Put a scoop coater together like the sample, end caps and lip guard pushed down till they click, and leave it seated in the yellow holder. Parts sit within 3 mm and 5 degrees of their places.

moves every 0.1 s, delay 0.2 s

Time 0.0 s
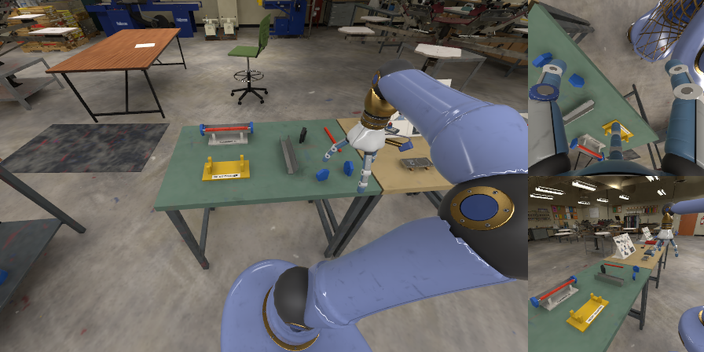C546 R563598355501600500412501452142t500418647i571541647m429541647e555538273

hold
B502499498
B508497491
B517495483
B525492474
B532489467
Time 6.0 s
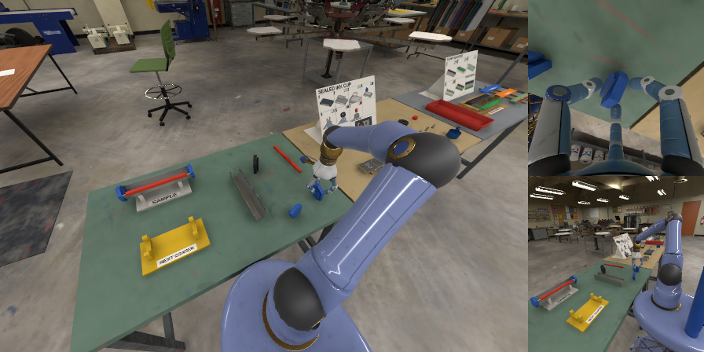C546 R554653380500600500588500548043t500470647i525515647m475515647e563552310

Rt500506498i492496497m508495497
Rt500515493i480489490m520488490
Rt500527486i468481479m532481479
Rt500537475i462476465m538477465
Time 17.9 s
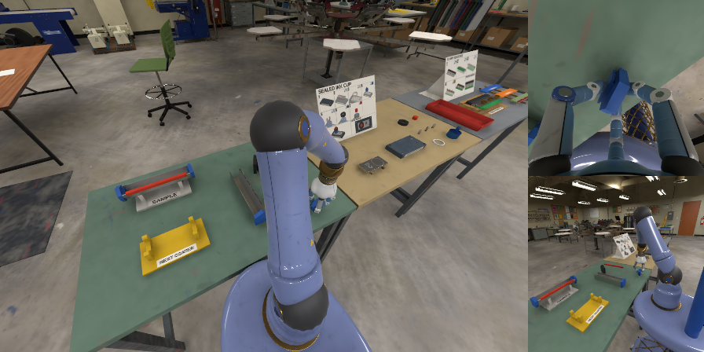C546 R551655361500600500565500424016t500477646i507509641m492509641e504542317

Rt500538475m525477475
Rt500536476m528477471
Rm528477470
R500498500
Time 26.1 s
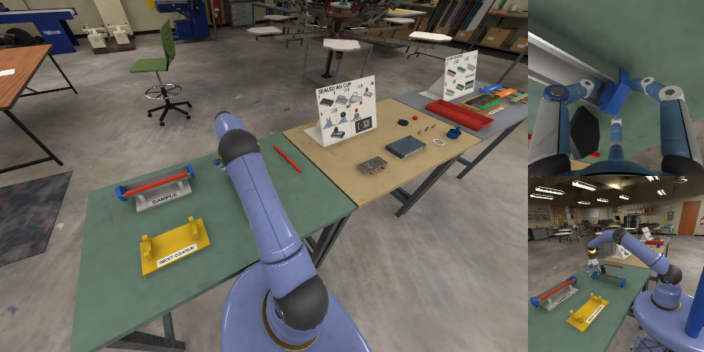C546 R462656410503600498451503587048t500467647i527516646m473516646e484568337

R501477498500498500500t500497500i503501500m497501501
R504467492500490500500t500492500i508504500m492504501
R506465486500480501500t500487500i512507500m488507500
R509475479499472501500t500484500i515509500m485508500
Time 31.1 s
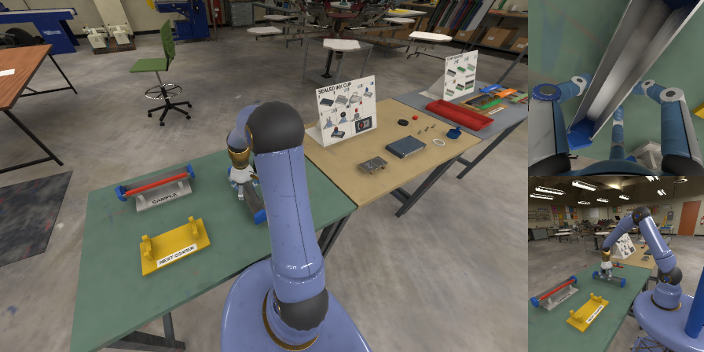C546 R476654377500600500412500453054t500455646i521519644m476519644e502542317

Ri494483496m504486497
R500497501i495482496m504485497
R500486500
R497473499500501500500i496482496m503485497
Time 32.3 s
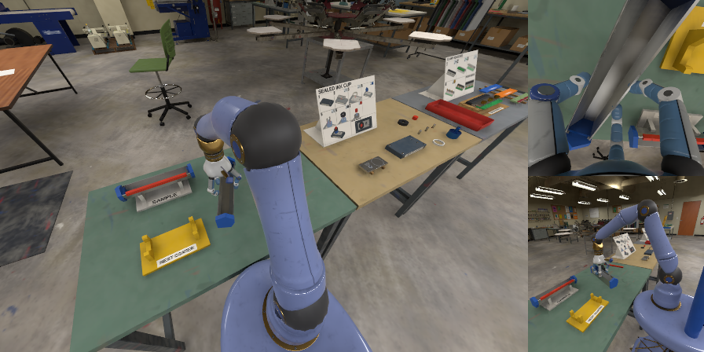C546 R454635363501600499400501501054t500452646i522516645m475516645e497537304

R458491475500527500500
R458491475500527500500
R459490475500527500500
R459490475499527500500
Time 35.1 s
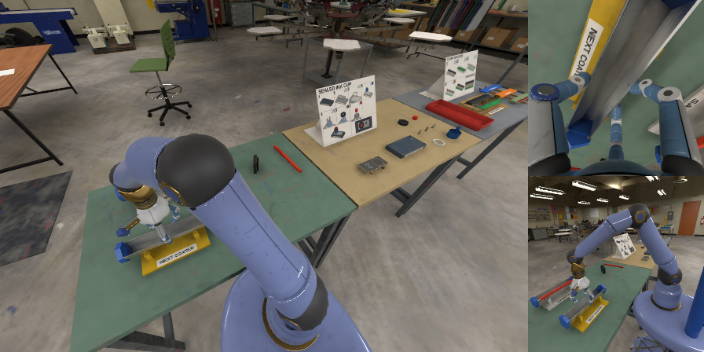C546 R416647329501600499452502588054t500452647i521516645m474516645e476542295

R500500500t500513498i498495499m501496499
Rt500500499i499500500m501500500
Rt500499500i501500500m499500500
Rt500499500i502500500m498500500
Rt500499500i503500500m497500500
Rt500498500i504501500m496501500
Rt500492500i515506501m485507501
Rt500489500i526511501m479511501
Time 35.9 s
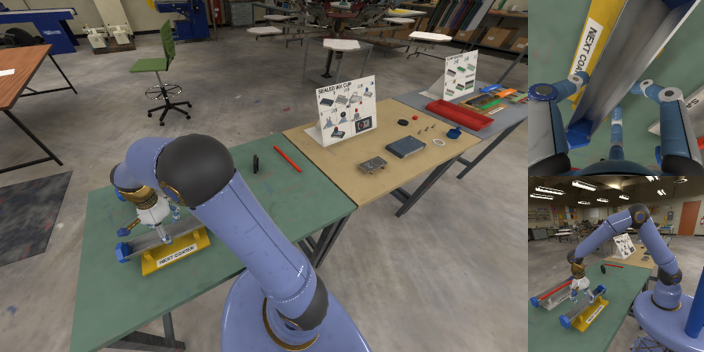C546 R416647329501600499452502588060t500448646i523518645m472517645e476542295

Rt500494500i520508501m484508501
Rt500499500m492504500
Rt500503500i503501500
Rt500504500
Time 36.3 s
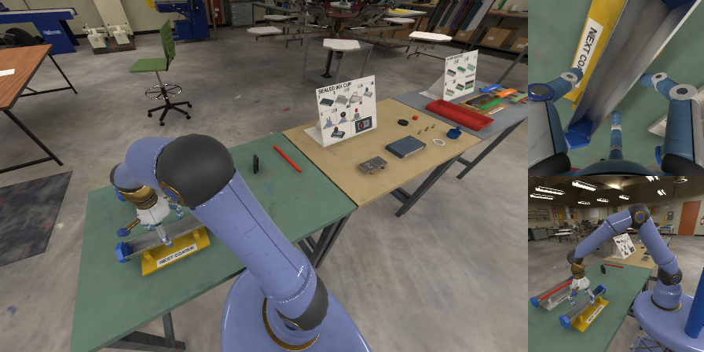C546 R416647329501600498452502588094t500440646i545526646m454526646e476542295

Rt500505500
Rt500505500
hold
hold
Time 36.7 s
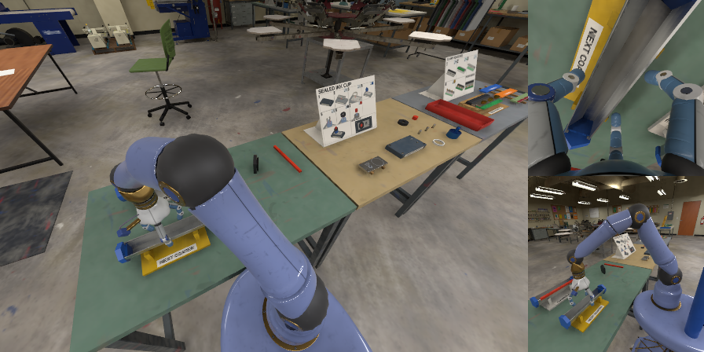C546 R416647329501600498452502588092t500444646i546527646m454527646e476542295

hold
R501487501
R504475504500501500500t500503500i497498500m503498500
R515471514501505500500t500508500i492495500m508496500
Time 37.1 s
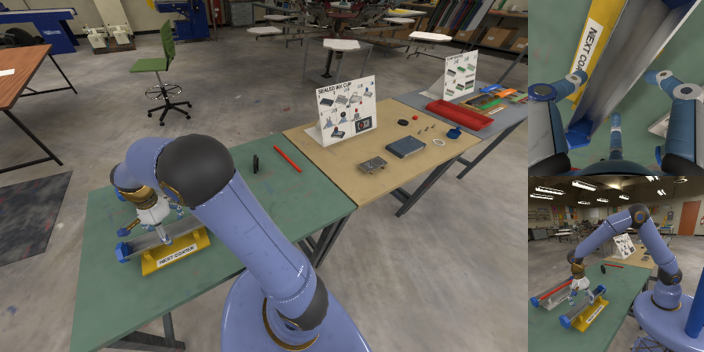C546 R416643330501600499452502588090t500447646i546527646m454527646e477542294

R525474526501510500500t500512500i489494500m511494500
R533484535502513500500t500512500i489494500m510494500
R537494539502515500500t500512500i490494500m510494500
R538499540503515500500t500511500i490494500m510494500
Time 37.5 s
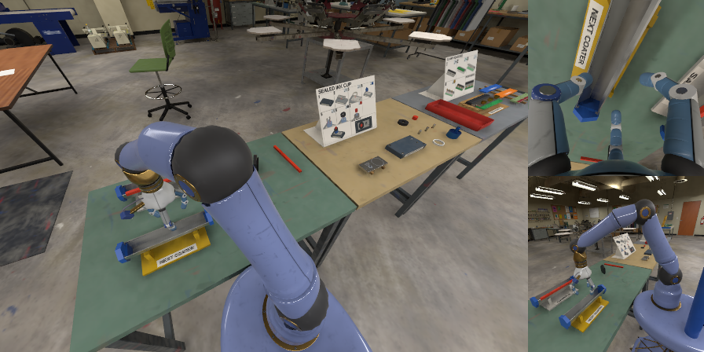C546 R425634339500600500464500593069t500458647i536521646m463521646e484538294

R538500541503515500500t500510498i487493497m513492497
R538500540503516500500t500501500i499500500m501499500
R538500540503516500500t500501500i499500500m501500500
R538500540503515500500t500514496i485491494m515491494
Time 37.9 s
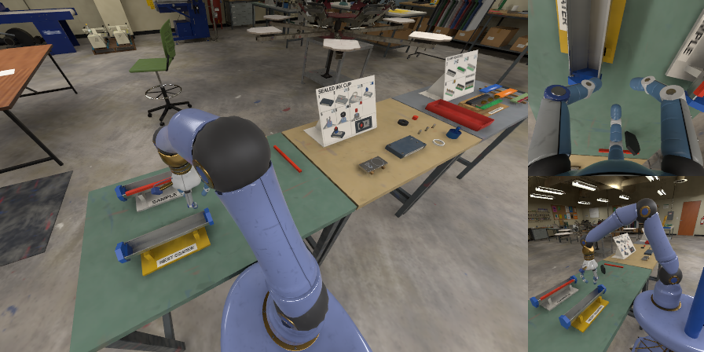C546 R441634357500600504486496599043t500469646i525515645m475514645e489537298

R538500541503515500500t500501501i500500501m500500501
R538500541503515501500t500506499i492495498m508495498
R538499541503515501500t500492502i508505503m492505503
R538499540503515501500t500495501i506503502
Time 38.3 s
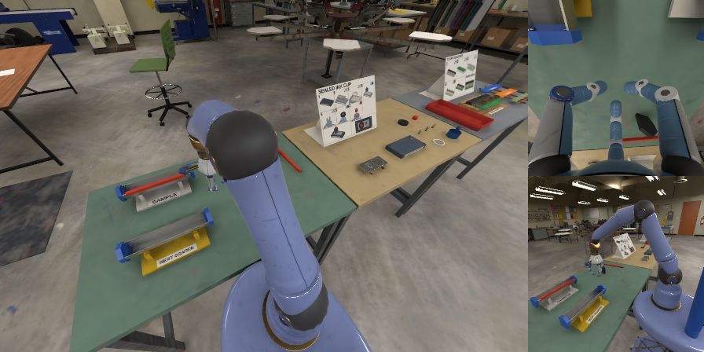C546 R457634375500600507509493599034t500474646i521512645m479512645e491538304

R537500540503515501500
R538500540503515501500
R538500540503515501500
R538500540504516502500
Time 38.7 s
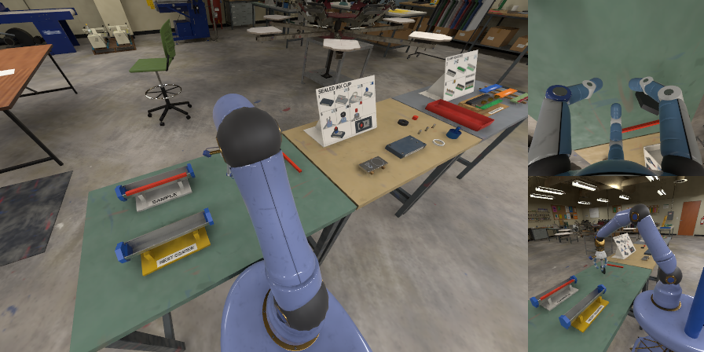C546 R475634394501599511534489594045t500469647i526515647m474515646e493542312

R538500540504515502500
R539499540503515502500
R538499541503515502500
R537500540504515502500
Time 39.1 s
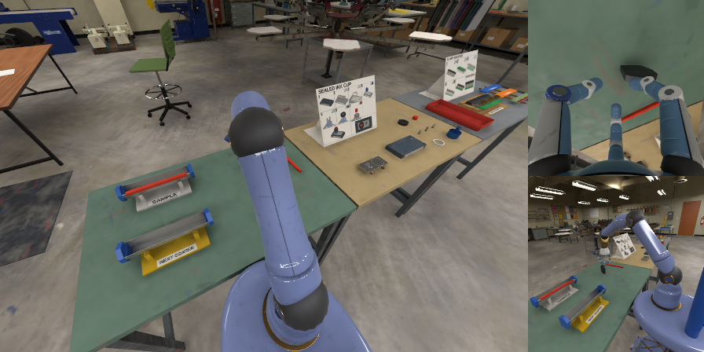C546 R492634412501599514554487583046t500469647i527515647m474515646e496548323

R538500540504515502500
R538500540504515503500
R538500541504515503500
R538501541503515503500
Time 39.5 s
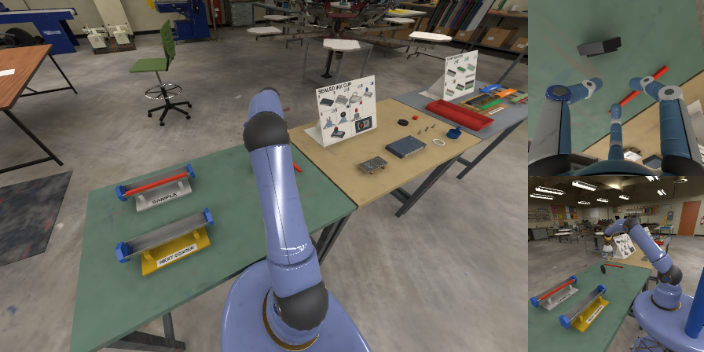C546 R506634427501598518570487570046t500469647i527515647m474515646e501558336

R536505539503514503500
R528516530503511502500
R518524521503507501500
R509524511502504501500
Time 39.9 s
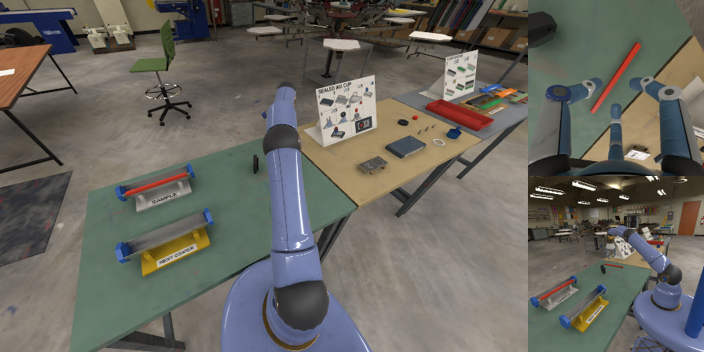C546 R520637443501598521583488554046t500469647i527515647m474515646e511575349

R503520505
R500511501
hold
hold
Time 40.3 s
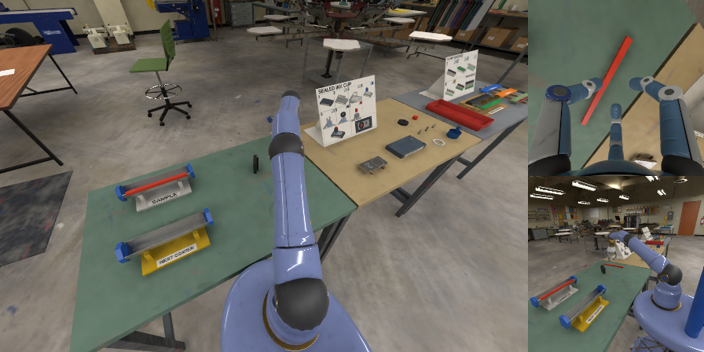C546 R523646446501598522585488551046t500469647i527515647m474515646e513580351

hold
R503506497497500500500t500503500i498499500m501499500
R506513493494500500500t500505500i496497500m503498500
R508519491492500500500t500505500
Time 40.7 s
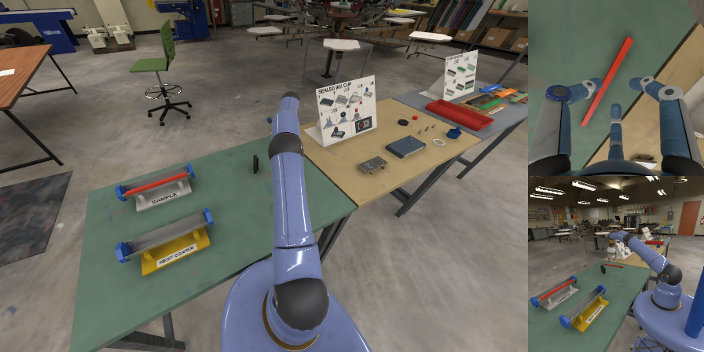C546 R523646445501598521585488551045t500470647i526515647m474515646e513580352

R508522489491500501500i497498500m503498500
R507523491492500501500t500506498i492496497m507496498
R506521494494500500500t500501500i499500500m501500500
R503517497m500500501
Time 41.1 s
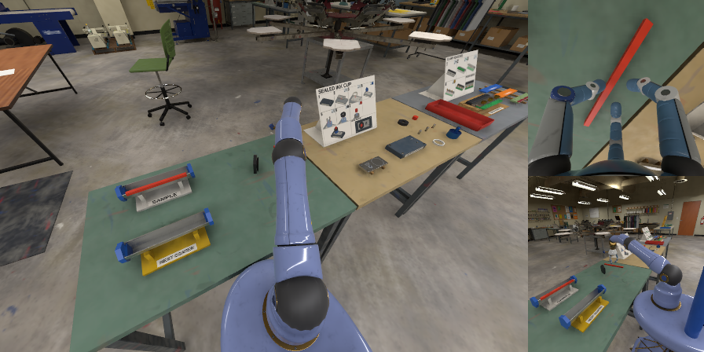C546 R527655441500600509585495552034t500475646i521512646m478513646e516588355

R501512499
R500506500
R500502500t500499500
hold
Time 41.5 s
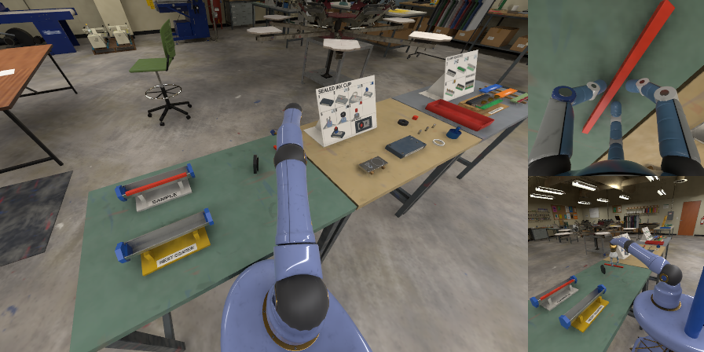C546 R527661440501600506585496553034t500475646i522512646m478513647e517592356

Rt500503500i498499500m503498500
Rt500505500i496498500m505497500
hold
Rt500505500i496497500m505497500
Rt500503499i496498498m504497498
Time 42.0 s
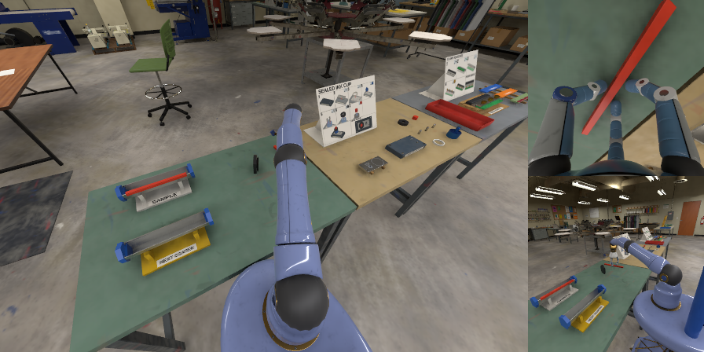C546 R527661440501600506585496553028t500478646i520511647m481511647e517592356

Rt500512495i485491492m516491492
Rt500523487i472484481m528484480
Rt500534477i463478466m537478465
Rt500536473i470479469m530478467
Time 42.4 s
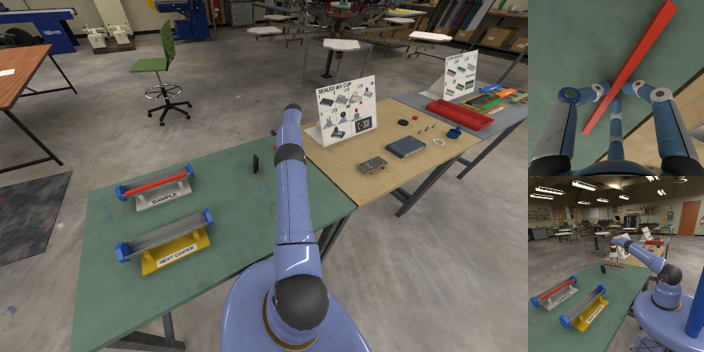C546 R527661440501600506585496552013t500483645i511508643m490508644e517592356

Rt500535474i470479467m531478465
Rt500534475m531478466
hold
Ri470478468
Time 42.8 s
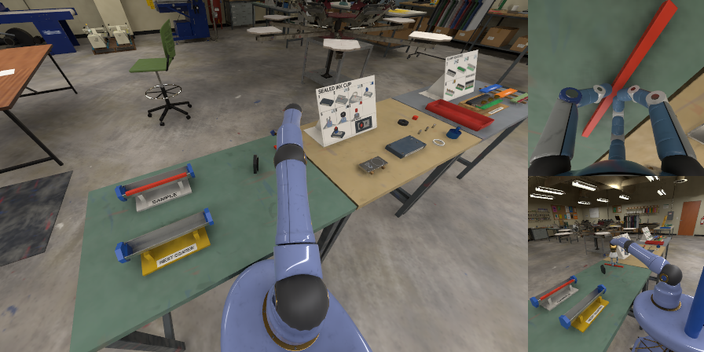C546 R527661440501600506585496553006t500485644i505508641m495508642e517592356

R500498500
R500487500
R500473500
R500458499
R499449497m531477465
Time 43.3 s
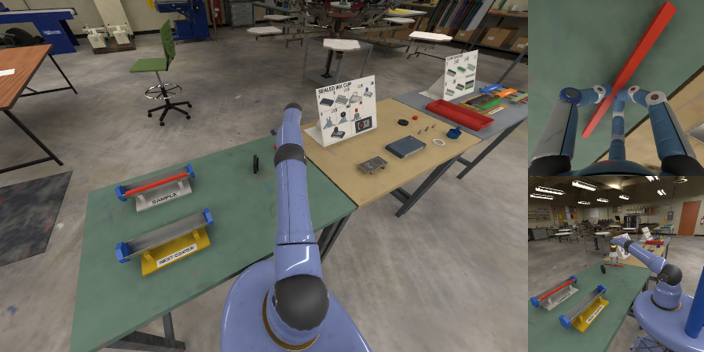C546 R527655440501600507585496552006t500485644i505508641m495508642e518591355

R493447491499498500500
R486453484498495500500
R479470477498492500500
R475487473498490500500
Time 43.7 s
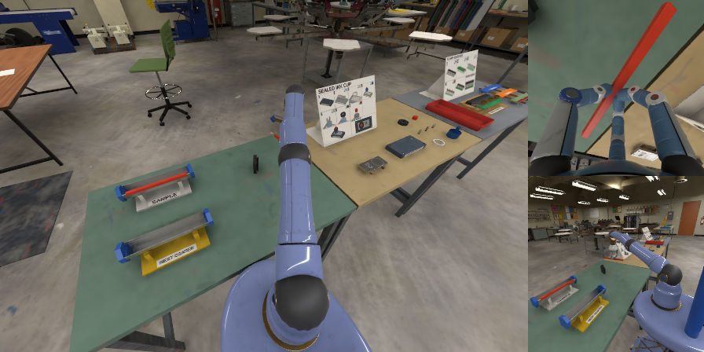C546 R525637438501600506584496554006t500486644i504508641m495508642e518585353

R472496469498489499500
R468498465498487499500e470459469
R463499460497485499500
R461499457496485500500
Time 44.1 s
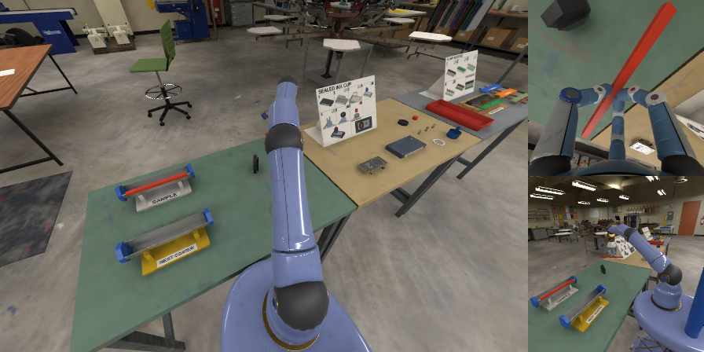C546 R515631426501600504575497566006t500486644i504508641m495508642e505563341

R462500458496485500500
R462500458497485500500
R461499458497485500500
R461499458496484500500
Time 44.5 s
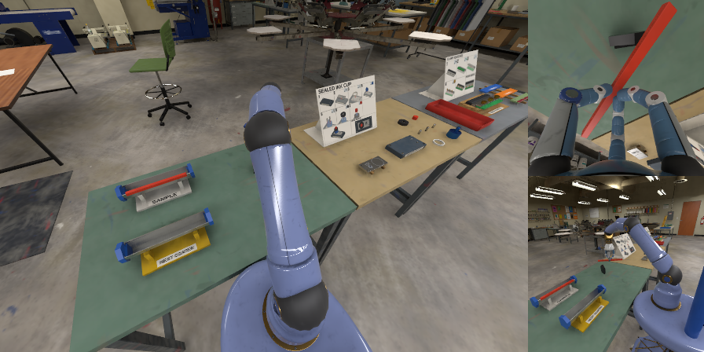C546 R499631408500600501558499582006t500486644i504508641m495508642e498550326

R462500458496484500500
R461500459497485501500
R461499458497485501500
R461499458496485501500
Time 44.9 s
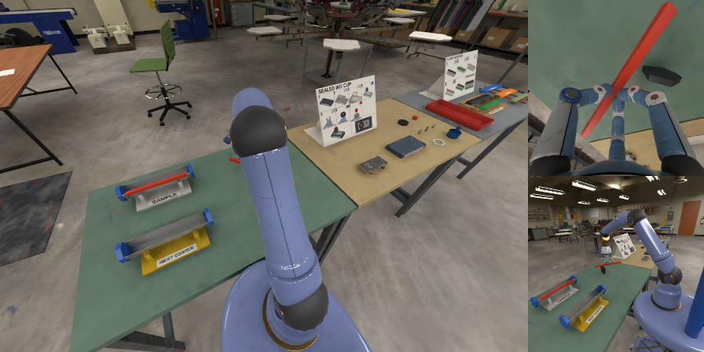C546 R482631390501600497537502593006t500486644i504508641m495508642e495542314

R462500459496485501500
R462500459497485501500
R462500458497485501500
R462499458497485501500
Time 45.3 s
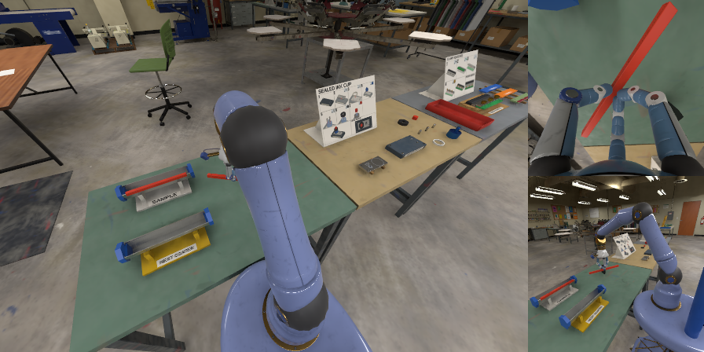C546 R466631372501600493516506599006t500486644i504508641m495508642e494538304

R461500459496485502500
R461500459496485502500
R462500459497484502500
R462499458497484502500
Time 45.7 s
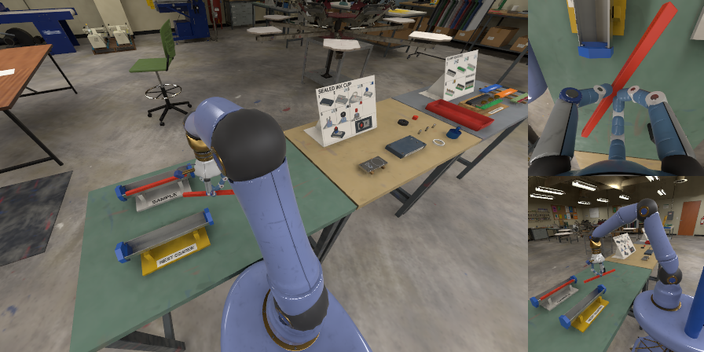C546 R449631354501599490493510599006t500486644i504508641m495508642e492536299

R462499458497485502500
R462500459497485502500
R463501460497486503500
R466506463497487503500
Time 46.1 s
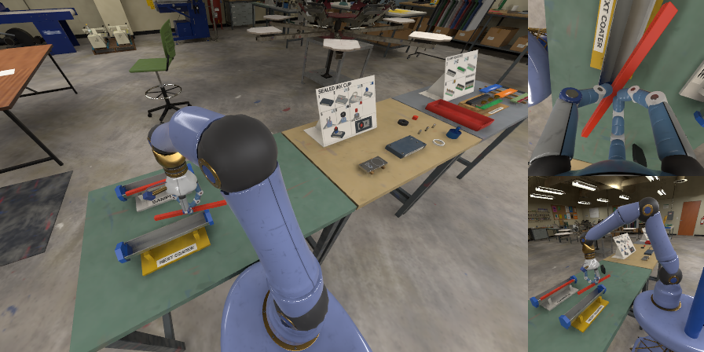C546 R433631336501599486470513594006t500486644i504508641m495508642e488537295

R472512470498489502500
R483516482498493502500
R494516493
R500510499
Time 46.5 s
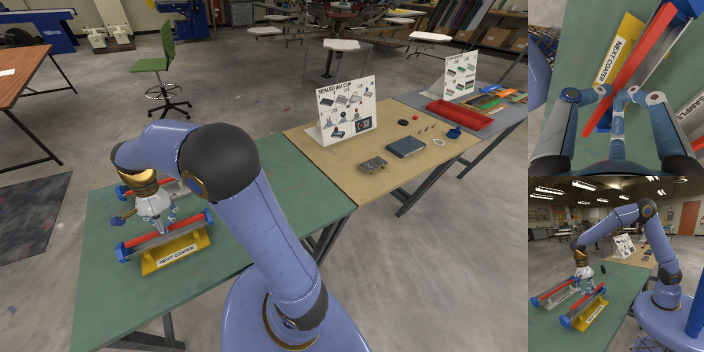C546 R420635321502599483453515587006t500486644i504508641m495508642e483539294

hold
R500500500
hold
R501500500502500501500
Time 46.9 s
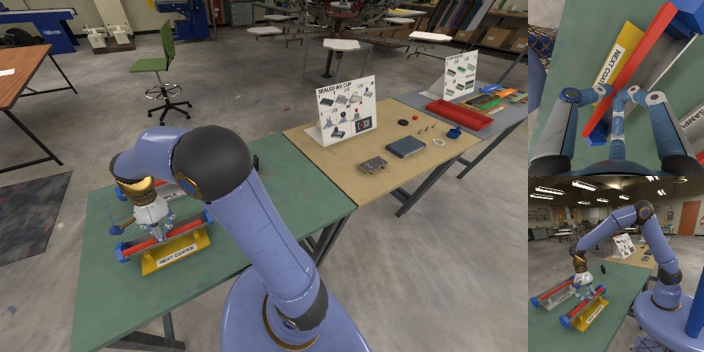C546 R419638320501598482452516586006t500486644i504508641m495508642e482539295

R502501501507500504500
R504501501512500506500
R505501501513499507500i471478467
R504501501510499506500
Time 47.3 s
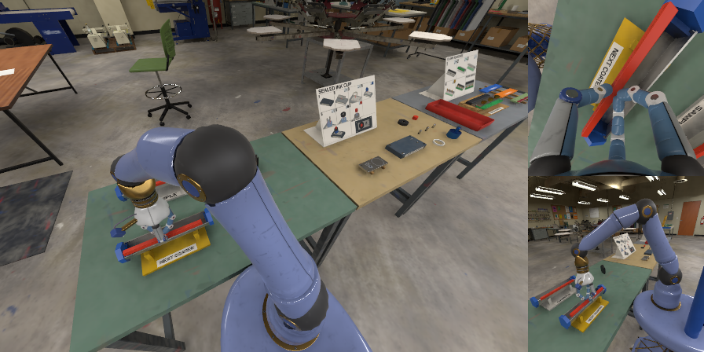C546 R420639321494600494451502587006t500486644i504508641m495508642e485537292

R502500501506500503500
hold
hold
hold
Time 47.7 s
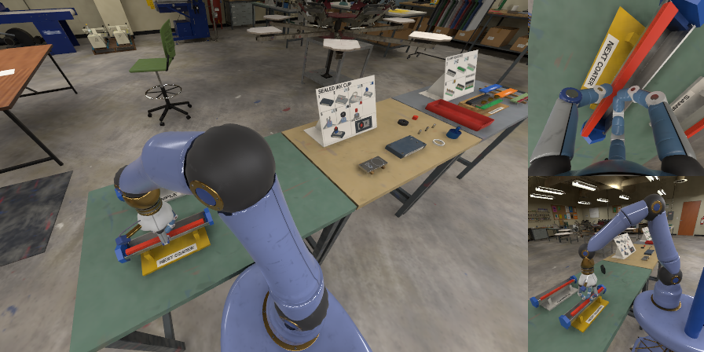C546 R421639321490600501451494587006t500486644i504508641m495508642e489535288

R500504500
R500509499501500500500
R499510500
R500510500
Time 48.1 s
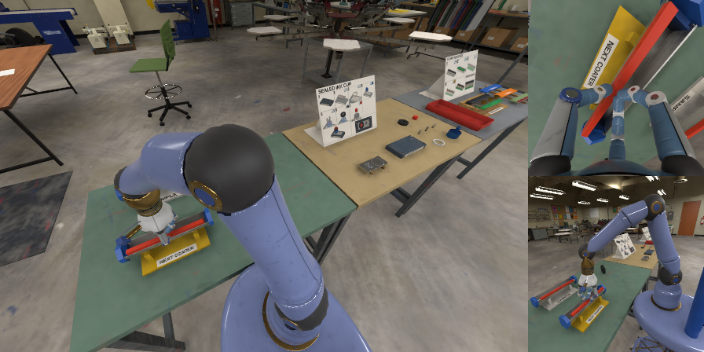C546 R421641321490600502451494587006t500486644i504508641m495508642e488535288

R500511500
R500512500
R500514500i471478468
R499516501
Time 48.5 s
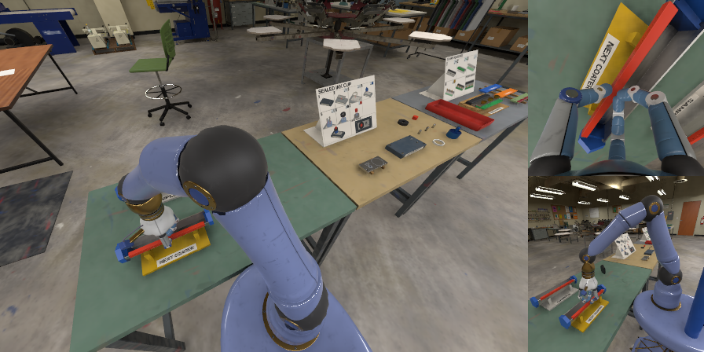C546 R420645321490599502451493587006t500485644i504508640m495508641e486536290

R499515502
R499513502m531477467
R499506502
R499500502
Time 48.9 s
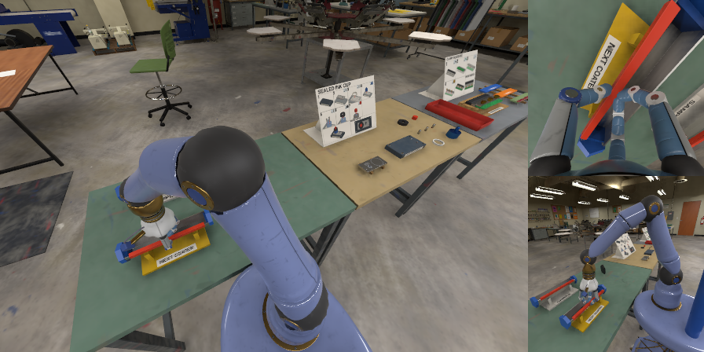C546 R420646321490599502451493587006t500485644i504508640m495508641e486536290

R499496502m531477466
R500493502
R500494501m531477465
hold
